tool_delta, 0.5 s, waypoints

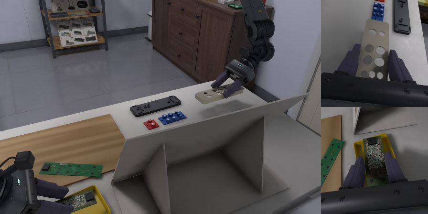R -190 490 371, 67 67 33, 44 0 -90, 41. L 236 492 870, -71 57 -40, -49 0 87, 55. Base. Camera 1316, 2 55 83, 100 -3 0

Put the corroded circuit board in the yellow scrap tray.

R488502507500500500496 L500500500500500500490 B500500500
